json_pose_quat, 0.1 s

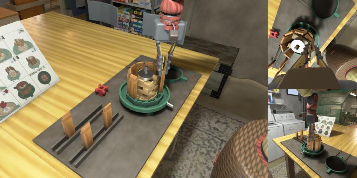R 492 17 173, 0 0 -100, -73 -68 0, 9. Camera 196 548 558, 49 -60 -63, -76 -64 2
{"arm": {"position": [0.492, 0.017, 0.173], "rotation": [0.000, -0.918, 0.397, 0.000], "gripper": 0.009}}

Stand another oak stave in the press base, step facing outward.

{"arm": {"position": [0.491, 0.017, 0.170], "gripper": 0.000}}
